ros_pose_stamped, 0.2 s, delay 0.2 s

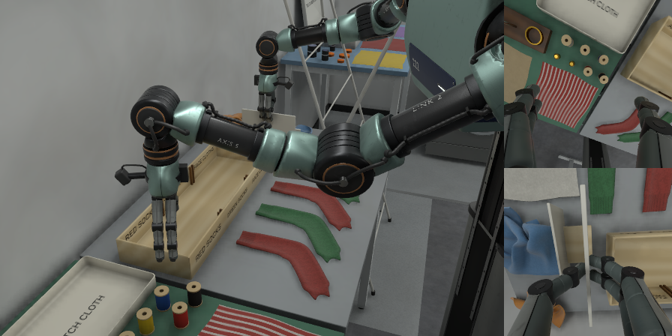R 377 -627 156, 0 0 -100, 39 92 0, 0, tips 0 -9 145, 12 7 146, -12 7 146. L 613 96 252, 0 0 -100, 0 -100 0, 126, tips 0 75 145, 12 -74 147, -12 -74 147. Base. Camera 487 840 800, -3 -87 -50, -100 4 -1
right_pose: {position: {x: 0.3769, y: -0.6270, z: 0.1564}, orientation: {x: 0.200, y: 0.980, z: 0.000, w: 0.001}}
right_gripper: {position: 0.0000}
right_thumb: {thumb_x: 0.0000, thumb_y: -0.0090, thumb_z: 0.1447}
right_index: {index_x: 0.0115, index_y: 0.0070, index_z: 0.1459}
right_middle: {middle_x: -0.0115, middle_y: 0.0070, middle_z: 0.1459}
left_pose: {position: {x: 0.6133, y: 0.0964, z: 0.2525}, orientation: {x: -1.000, y: 0.000, z: 0.001, w: 0.001}}
left_gripper: {position: 0.1261}
left_thumb: {thumb_x: 0.0000, thumb_y: 0.0752, thumb_z: 0.1454}
left_index: {index_x: 0.0115, index_y: -0.0741, index_z: 0.1465}
left_middle: {middle_x: -0.0115, middle_y: -0.0741, middle_z: 0.1465}
base: {forward: 0.0000, left: 0.0000, turn_left: 0.000}

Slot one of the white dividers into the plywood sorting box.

right_pose: {position: {x: 0.3904, y: -0.6094, z: 0.1714}, orientation: {x: 0.200, y: 0.980, z: 0.001, w: 0.000}}
right_thumb: {thumb_x: 0.0000, thumb_y: 0.0136, thumb_z: 0.1320}
right_index: {index_x: 0.0115, index_y: -0.0108, index_z: 0.1371}
right_middle: {middle_x: -0.0115, middle_y: -0.0097, middle_z: 0.1373}
left_pose: {position: {x: 0.6133, y: 0.0964, z: 0.2525}, orientation: {x: -1.000, y: 0.000, z: 0.001, w: 0.000}}
base: {forward: 0.0001, left: 0.0000, turn_left: 0.000}
